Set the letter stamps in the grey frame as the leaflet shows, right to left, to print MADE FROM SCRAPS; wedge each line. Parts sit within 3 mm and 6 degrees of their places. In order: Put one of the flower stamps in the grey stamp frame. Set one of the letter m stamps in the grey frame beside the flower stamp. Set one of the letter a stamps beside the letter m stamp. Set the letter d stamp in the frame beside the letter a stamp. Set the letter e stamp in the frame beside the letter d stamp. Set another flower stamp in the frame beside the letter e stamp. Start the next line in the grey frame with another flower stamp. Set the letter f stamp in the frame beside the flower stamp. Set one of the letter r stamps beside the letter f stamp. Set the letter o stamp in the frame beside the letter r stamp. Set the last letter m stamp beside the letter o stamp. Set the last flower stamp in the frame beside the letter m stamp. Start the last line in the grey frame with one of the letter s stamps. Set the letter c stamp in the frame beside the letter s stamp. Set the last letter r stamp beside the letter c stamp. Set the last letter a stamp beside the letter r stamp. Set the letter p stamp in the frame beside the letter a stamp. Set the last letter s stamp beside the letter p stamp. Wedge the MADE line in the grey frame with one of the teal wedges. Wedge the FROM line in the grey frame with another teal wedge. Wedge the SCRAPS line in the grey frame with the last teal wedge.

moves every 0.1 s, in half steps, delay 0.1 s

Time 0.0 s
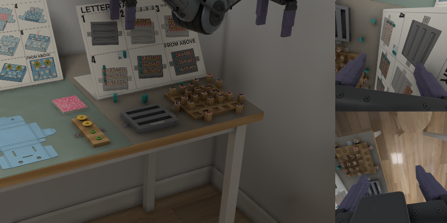C527 R572619607500600500550500413094e516585539 L467639666500600500450500587094e401541678

hold
B504498500
B514493500
B527487500
B539482500
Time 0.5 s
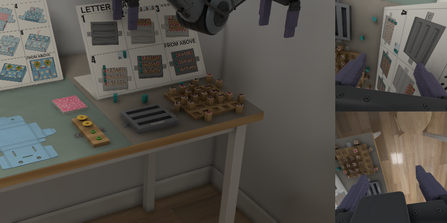C527 R576619607500600500550500413094e519585539 L471640666500600500450500587094e404541679

B547478500
B551476500
B552476500
B548477500
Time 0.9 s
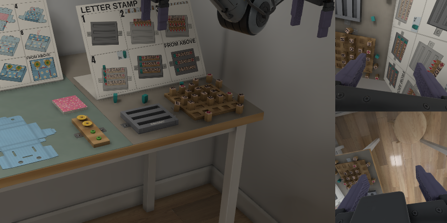C527 R600619609500600500550500413094e541585541 L495639668500600500450500587094e426541680

B541481500
B531486500
B519491500
hold
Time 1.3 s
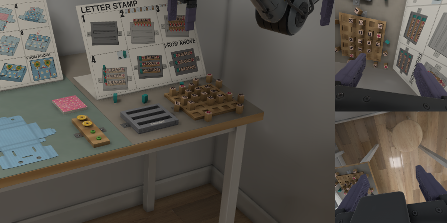C527 R619619611500600500550500413094e561585543 L514639670500600500450500587094e447541682

hold
hold
hold
hold
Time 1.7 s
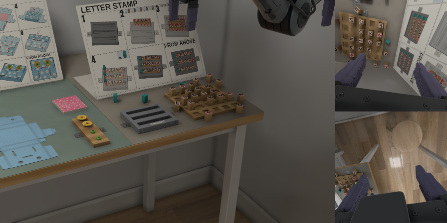C527 R619619611500600500550500413094e563585543 L514639670500600500450500587094e448541682

hold
L509514507500496500460
L521532514500490500460
L534550519500484500460
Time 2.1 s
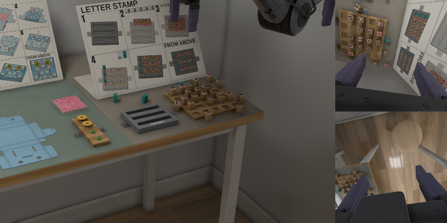C527 R619619611500600500550500413094e563585543 L516642671500600500448500585094e449542682

L544566526500480500500
L553580533500478500460
L561588540500476500460
L564592540502474498460
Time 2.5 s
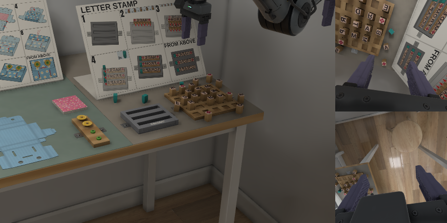C527 R619619611500600500550500413094e563585543 L526658678499600499435500576057e461549682

L561590538502474498500e583550474
L551576533502476500500
L542558528502478498500
L528540519500484498500
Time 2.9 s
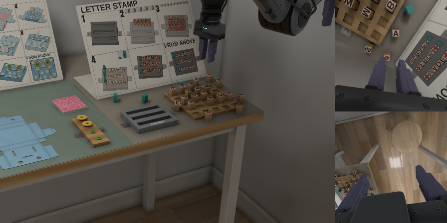C527 R619619611500600500550500413094e563585543 L539676686499600500422500562024e479561676

L515526511500490500500
L509510507
hold
L500500500
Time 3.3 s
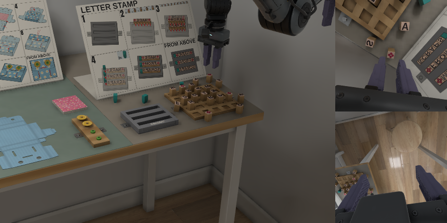C527 R619619611500600500550500413094e563585543 L542681688500600500418500557024e486565672

hold
L498502498
L495514489
L492526481500498500500
L494532483
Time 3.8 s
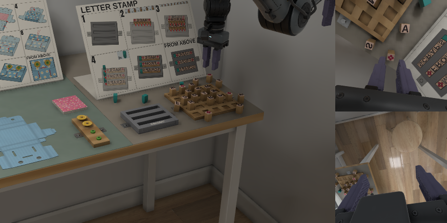C527 R619619611500600500550500413094e563585543 L541683686500600500418500557024e486566672

L497530494
L498530498
L500528500502500500484
L500516500
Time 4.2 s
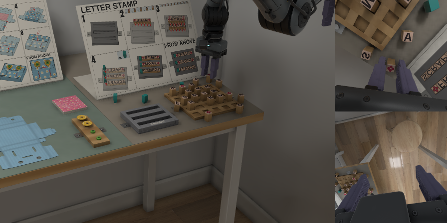C527 R619619611500600500550500413094e563585543 L540690684500600500417500556024e487570669

L500504500
hold
hold
hold
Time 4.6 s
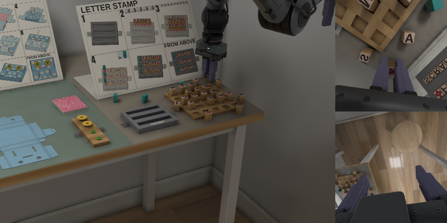C527 R619619611500600500550500413094e563585543 L540691685500600501417500556015e488572668

L500498500
L500486500
L500470500
L498454498500502500500
L493448489498504500500e471462527
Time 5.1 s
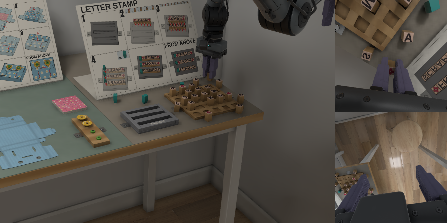C527 R619619611500600500550500413094e563585543 L540688684500600501417499556015e486570670

L478458474498506500500e463466527
L464476454500510500500
L448492433500516500500
L436498416500518500500
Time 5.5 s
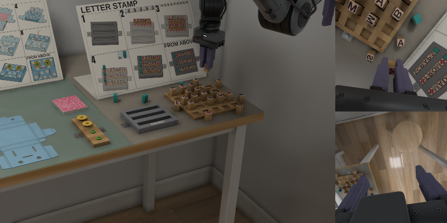C527 R619619611500600500550500413094e563585543 L536679679500600501420500561015e478563676

L428500409498518500500
L427502405498520502500e455494508
L427502405500520502500e465496505
L429500405500518500500e466502501
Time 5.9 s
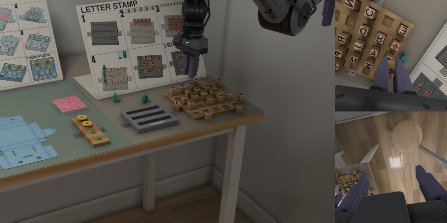C527 R619619611500600500550500413094e563585543 L520678659500600500430500572015e466562678

L427500405498518500500e468506499
L428502407500518500500e474512496
L435504418500518500500e482514494
L446506431498516500500
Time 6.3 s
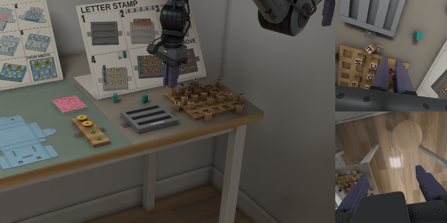C527 R619619611500600500550500413094e563585543 L504679638500600501441500581015e459564678

L462508452498512500500
L477510470500508500500
L489506485
hold
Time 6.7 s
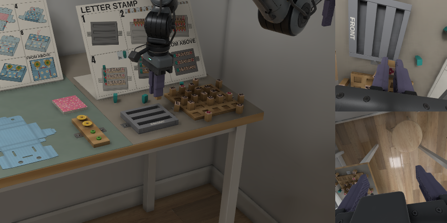C527 R619619611500600500550500413094e563585543 L495680626500600500449500586015e457567676

hold
hold
L500514502
L500526502500502502500
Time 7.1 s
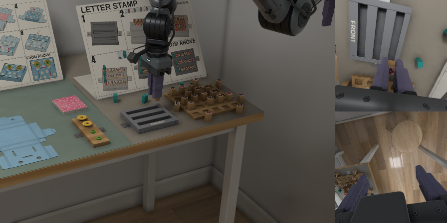C527 R619619611500600500550500413094e563585543 L495681625500600500449500586015e457567676

L500528500
L500524500
L500520500
L502518500
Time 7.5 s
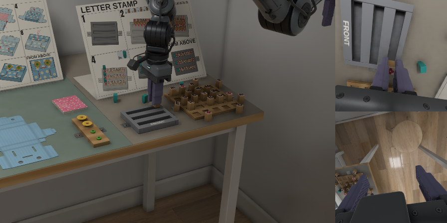C527 R619619611500600500550500413094e563585543 L495687626499600500450500587015e458570675

L502516500
L500512500
hold
hold
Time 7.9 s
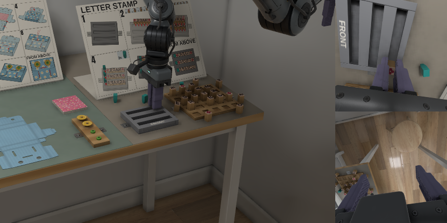C527 R619619611500600500550500413094e563585543 L495690626500600500450500587015e459572674

L500502502500500500510
L500502502500500500509
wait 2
L500498500
L500482500
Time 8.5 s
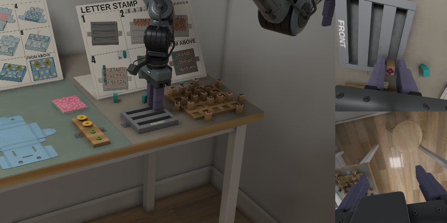C527 R619619611500600500550500413094e563586543 L495690626500600500450500587024e459572674

L502468502e497480510
L511466509
L523474516
L541484530
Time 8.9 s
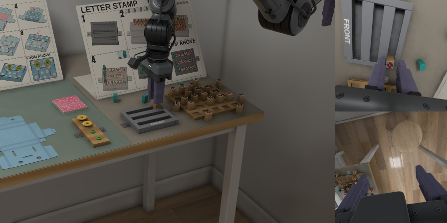C527 R619619611500600500550500413094e563585543 L496684627500600500450500587024e459568675

L558492546
L577496559
L588498569e548492501
L594498571e556490499
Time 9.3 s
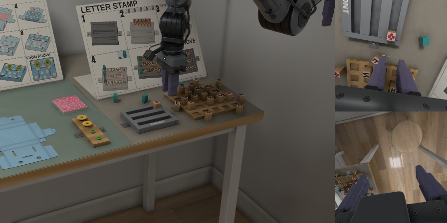C527 R619619611500600500550500413094e563585543 L508682636500600500450500587024e463567676

L594500571e555496495
L581502562e549500491
L565504552e543502490
L549510537e533506489
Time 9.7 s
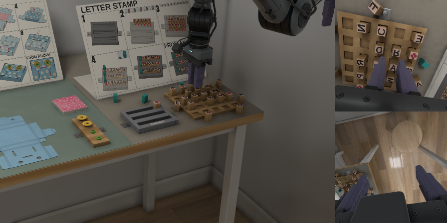C527 R619619611500600500550500413094e563585543 L528682652500600500450500587024e475566675

L530512523e523506490
L513508511
hold
hold
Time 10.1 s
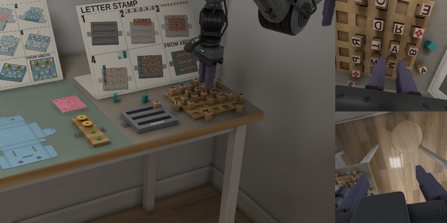C527 R619619611500600500550500413094e563585543 L536684658500600500450500587024e481567673

hold
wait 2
L498500500
hold
hold
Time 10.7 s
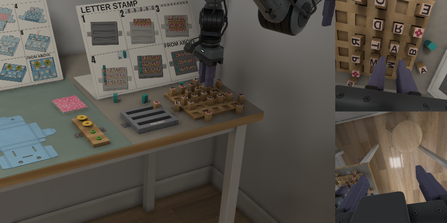C527 R619619611500600500550500413094e563585543 L536684658500600500450500587024e481567673

hold
L500510500500498500500
L498520502
L498524500
L500524500500500500484
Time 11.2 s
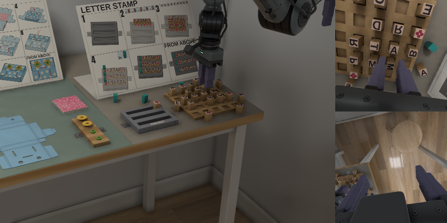C527 R619619611500600500550500413094e563585543 L535686658500600500450500586024e481568672

L500516498
hold
hold
hold
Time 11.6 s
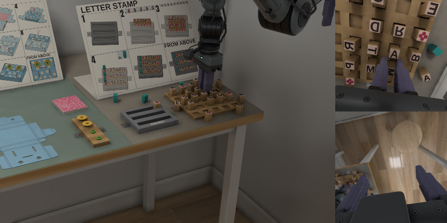C527 R619619611500600500550500413094e563585543 L535690658500600500450500586016e482570671

hold
L502498500
L502488500
L500476500
L496462500
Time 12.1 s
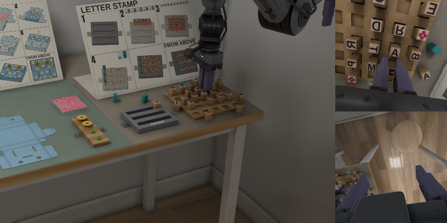C527 R619619611500600500550500413094e563585543 L536688658500600500450500586015e482569671

L489456493
L476464482
L459476468e468484515
L438490452e461490512
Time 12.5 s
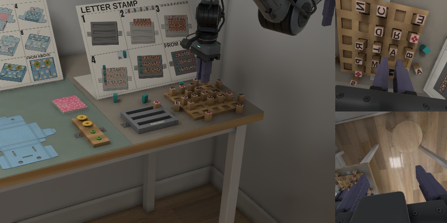C527 R619619611500600500550500413094e563585543 L532679655500600500450500586015e477565675

L423498441e453498510
L414502434e451500507
L414500434
L414500434
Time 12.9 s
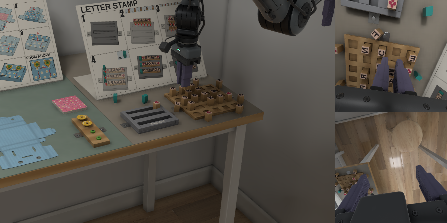C527 R619619611500600500550500413094e563586543 L514679641500600500450500586015e467564677

L414502434500502500500
L423504441
L436506452e474506498
L455508466e484504498
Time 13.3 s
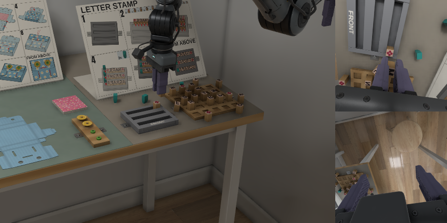C527 R619619611500600500550500413094e563585543 L496679628500600500450500587015e458566677

L472510479e490506497
L487506489
hold
L500500500
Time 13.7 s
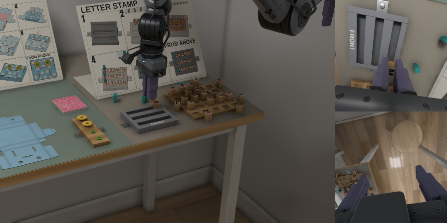C527 R619619611500600500550500413094e563585543 L491680623500600500450500587015e455567676

hold
L500502500
L500514500
L500524500
L500526500
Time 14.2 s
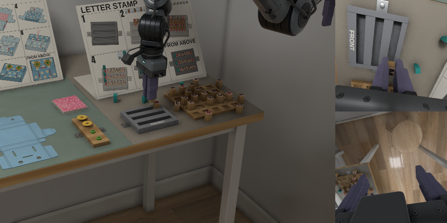C527 R619619611500600500550500413094e563585543 L491682623500600500450500587015e456568676

L498524500
L500522500
L502518500
L502514500
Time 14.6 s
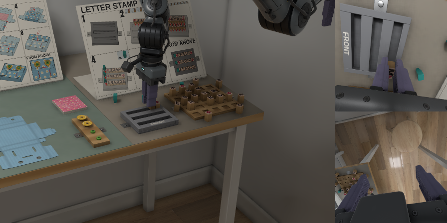C527 R619619611500600500550500413094e563585543 L491687623500600500450500587015e457570674

L500512500
hold
hold
hold
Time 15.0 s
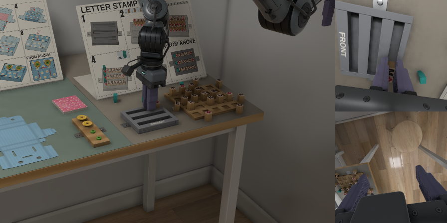C527 R619619611500600500550500413094e563585543 L491690624500600500450500587015e457572674

L500502500500500500510
L500502500500500500509
hold
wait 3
L500490500
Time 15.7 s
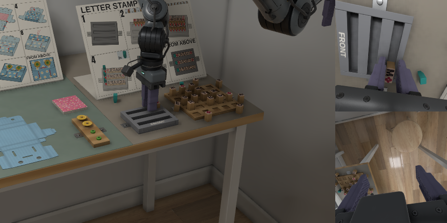C527 R619619611500600500550500413094e563585543 L491690624500600500450500587024e457572674

L500472500
L505466507500502500500
L513470515500508500500
L525478531500518500500e509476511
